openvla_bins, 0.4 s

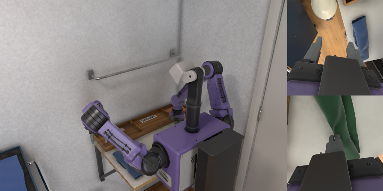R 223 220 1646, 3 89 45, 96 9 -25, 2. L -250 257 1390, 4 89 45, 100 -7 6, 64. Base. Camera 1001, -3 -89 -45

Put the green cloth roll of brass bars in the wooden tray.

136 131 129 127 110 119 15 128 128 128 128 128 128 173 128 128 128
